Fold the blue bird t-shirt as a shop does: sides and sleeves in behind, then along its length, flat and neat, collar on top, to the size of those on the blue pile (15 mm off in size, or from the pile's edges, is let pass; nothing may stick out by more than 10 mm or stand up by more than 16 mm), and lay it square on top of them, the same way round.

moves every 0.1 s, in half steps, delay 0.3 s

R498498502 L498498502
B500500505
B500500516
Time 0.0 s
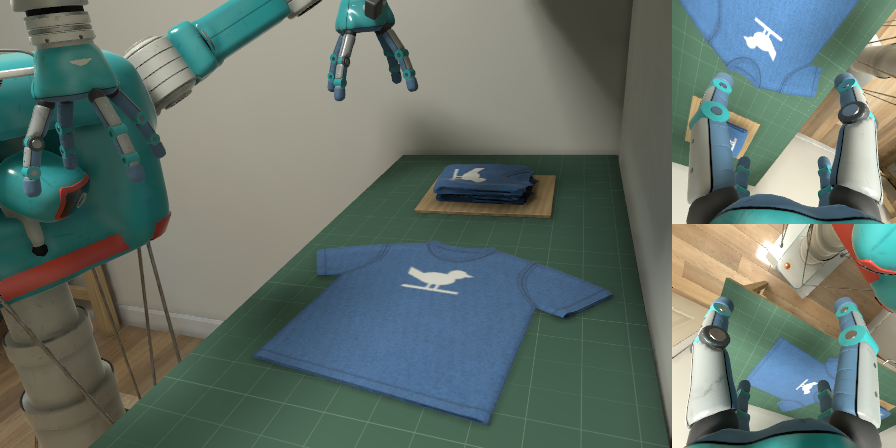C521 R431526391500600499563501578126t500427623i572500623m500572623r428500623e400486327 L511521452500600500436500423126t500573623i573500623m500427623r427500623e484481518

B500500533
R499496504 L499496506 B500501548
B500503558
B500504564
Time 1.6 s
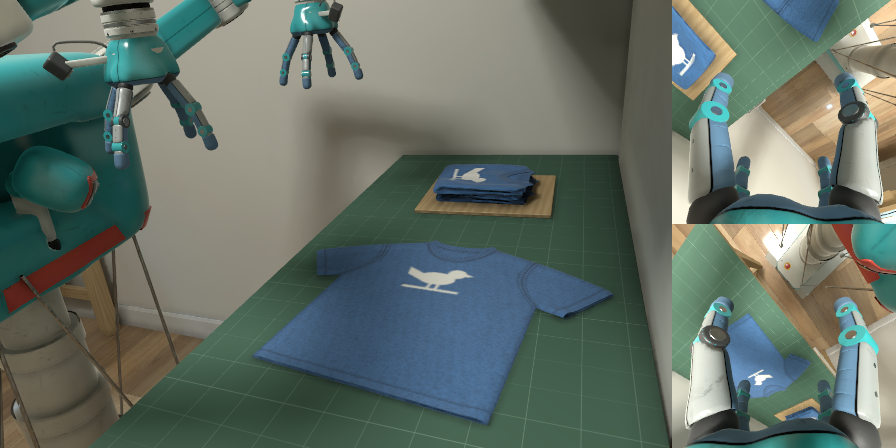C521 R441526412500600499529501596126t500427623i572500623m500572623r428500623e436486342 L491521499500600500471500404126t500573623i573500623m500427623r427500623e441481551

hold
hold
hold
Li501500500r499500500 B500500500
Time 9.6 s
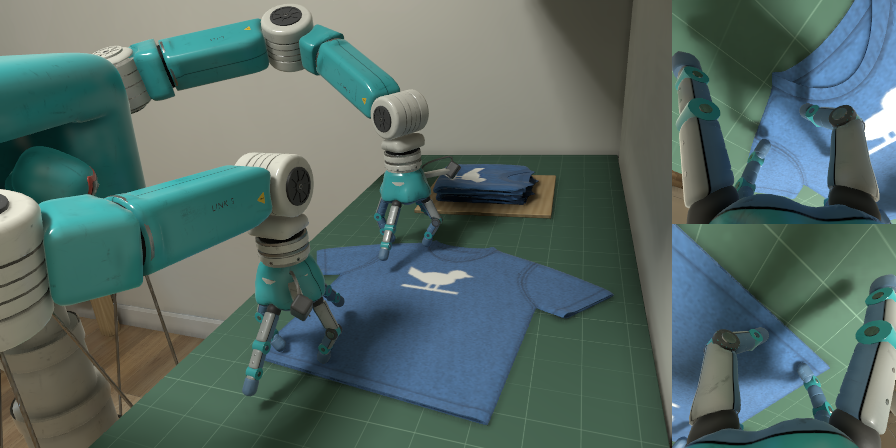C521 R479589387500600500414500551050t500469623i596500608m500531623r404500608e435528330 L521589456500600501586500449050t500532623i595500610m500468623r403500608e479503506

R498498500
R498502500 L498500500
R498504500 L498504500
R498504502 L498504502
R498504502 L498504502
R498506500 L498504502
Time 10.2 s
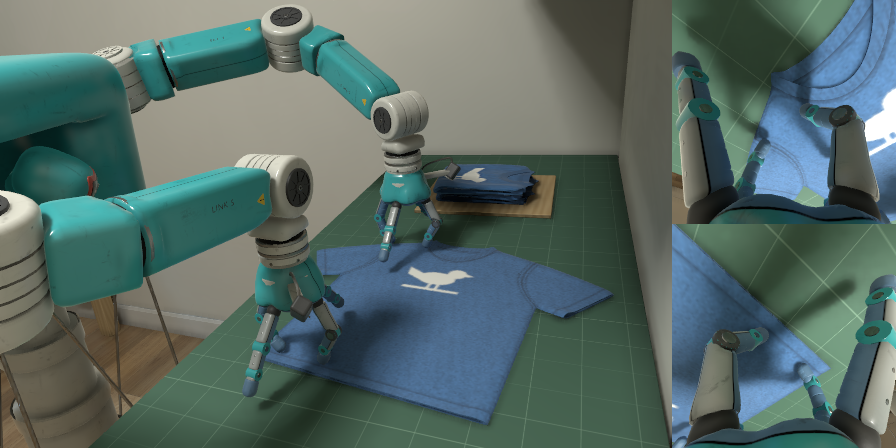C521 R479589387500600500414500551050t500469623i596500608m500532623r404500608e435528330 L521589456500600501586500449050t500532623i595500610m500468623r403500608e479503506

L500504500
R498504500m500501501 L500504500
Rt500499500 L500504500
L500504500
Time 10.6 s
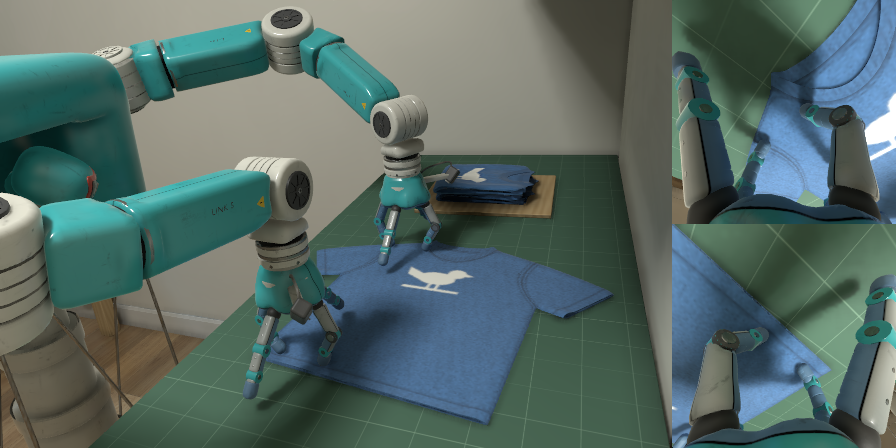C521 R479590387501600500414500551050t500469623i596500608m500531623r404500608e435528330 L521590456500600501586500449050t500532623i595500610m500468623r403500608e479504506

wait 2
Rt500504499m500495499 Lt500497499i501500499m500505499r501500501
Rt500515495i497500503m500479493r503500503 Lt500486495i499500501m500521492r504500503
Rt500525489i495500504m500466483r505500504 L498504502t500476489i496500503m500534483r505500504
Rt500524489i495500504m500467482r505500504 Lt500475488i494500505m500533481r505500504
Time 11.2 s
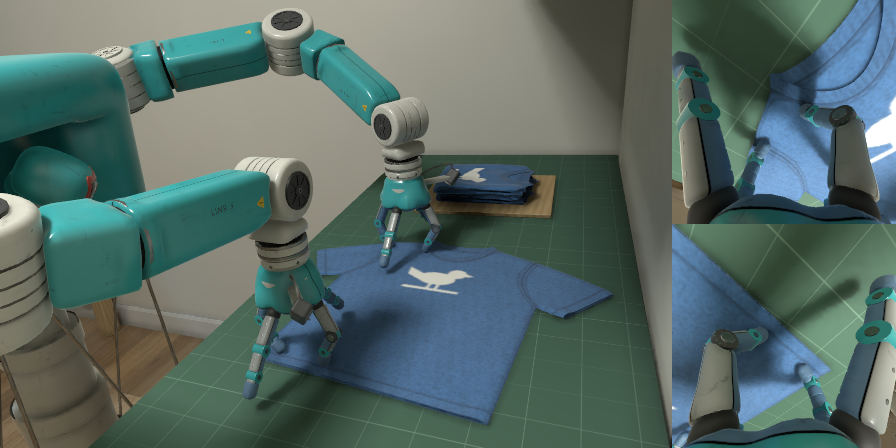C521 R479590387500600500414500551050t500468623i596500608m500531623r404500608e435529330 L521591456500600501586500449050t500531623i595500610m500468623r403500608e479505505

Rt500513495i495500504m500484492r505500504 L498500502t500487495i494500505m500517492r505500504
R498500502t500500503i495500504m500502505r505500504 Lt500500503i495500504m500498505r505500504
R500502502t500497505i495500504m500506507r505500504 L500502500t500504505i495500504m500493508r505500504
R500504500i494500504m500507507r506500504 L500504500t500504505i496500503m500492508r506500504
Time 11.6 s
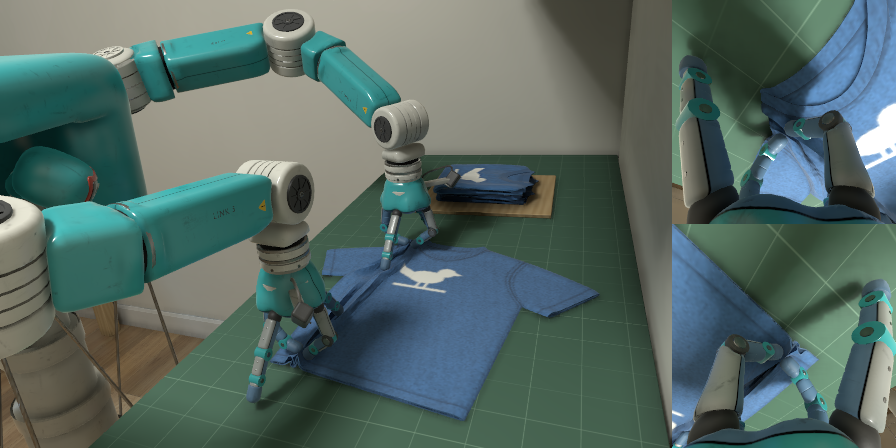C521 R479591387500600500414500551001t500489615i592500612m500504611r408500612e435529330 L521592456500600501586500449000t500509614i591500613m500496610r408500612e479505505

R498504500t500499503i494500504m500504505r506500504 Lt500502504m500495505r506500504
Rt500500503i495500503m500503505r505500503 L498504502t500501504i499500500m500498504r506500504
Rt500500502i498500501m500504504r502500501 Li501500499m500498503r503500502
Rt500495502i504500497m500511505r496500497 Lt500507503i504500497m500493503r496500498
